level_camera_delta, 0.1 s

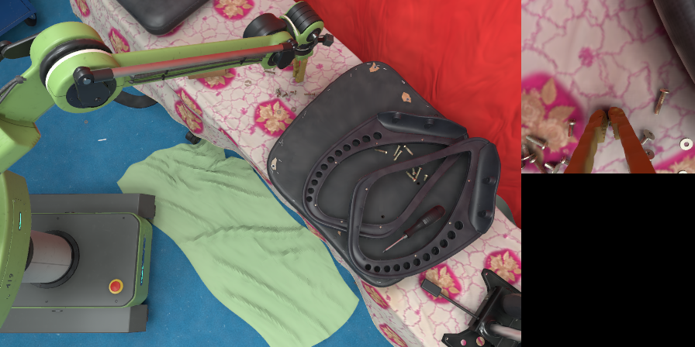R 84 1086 617, 1 100 1, 39 0 -92, 2. Camera 1103, -3 96 27, 100 3 0

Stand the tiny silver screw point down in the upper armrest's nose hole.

R499498500500500500499
